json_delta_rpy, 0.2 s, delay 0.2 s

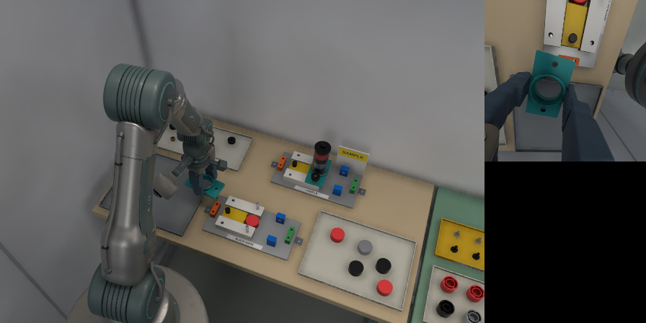R 429 135 95, -8 0 -100, -100 -5 8, 57. Base. Camera -148 -421 1261, 50 35 -79, 55 -84 -2

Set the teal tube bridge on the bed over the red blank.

{"arm": {"position": {"x": 4.0, "y": -27.6, "z": 2.7}, "rotation": {"roll": -0.2, "pitch": 0.0, "yaw": -17.2}, "grip": 0.52}}
